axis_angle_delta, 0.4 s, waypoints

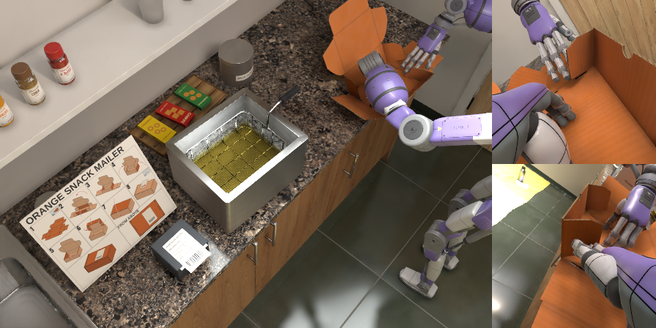R 450 -190 932, 0 -6 -100, 8 99 -6, 29, tips 55 104 74, 27 143 97, 4 153 102, -18 145 98. L 495 34 927, 1 -1 -100, -4 100 -1, 81, tips 15 1 125, 21 -95 125, 4 -95 125, -13 -96 121. Base. Camera 24 1225 2234, 38 -40 -83, -73 -68 -1

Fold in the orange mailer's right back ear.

right position: -0.9 2.8 -0.9; rotation: -0.42 -0.06 0.91 3.6; gripper: 3.0; thumb: 0.0 0.0 0.0; index: 0.0 0.0 0.1; middle: 0.0 0.0 -0.1
left position: -0.2 0.0 -1.4; rotation: 0.57 0.76 -0.31 0.9; gripper: 6.6; thumb: -0.2 -0.7 0.0; index: 0.0 0.1 0.0; middle: -0.1 -0.6 0.0; ring: 0.0 0.0 0.0
base: 0.0 0.0 0.0
